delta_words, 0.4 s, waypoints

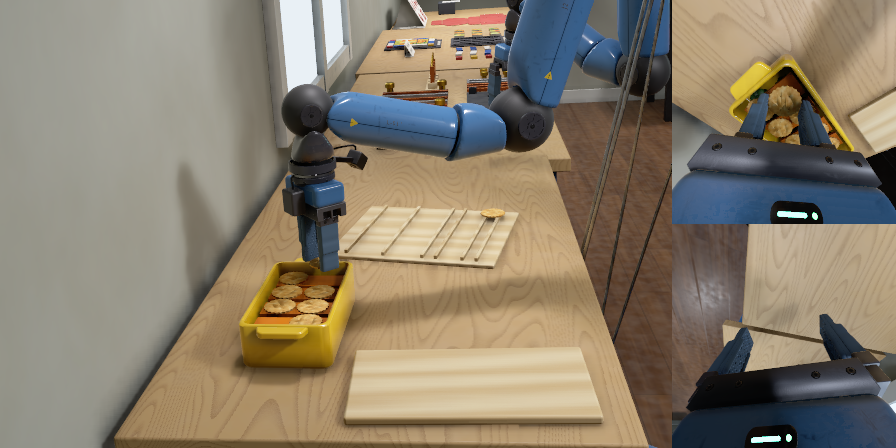R 367 408 1894, -7 99 10, -94 -4 -33, 94. L -59 478 1205, 0 100 0, 52 0 -86, 43. Base. Camera 568, -2 33 94, 100 7 0

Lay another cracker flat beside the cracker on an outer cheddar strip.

R right 0 L down 15 away 1 tipaway 0 close 1 B500500500
